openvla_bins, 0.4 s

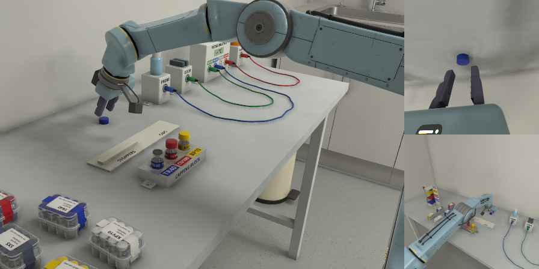R -246 -59 1001, -44 72 54, -44 35 -82, 32. Camera 424, 6 -90 -42

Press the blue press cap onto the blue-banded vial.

128 134 131 128 128 128 114
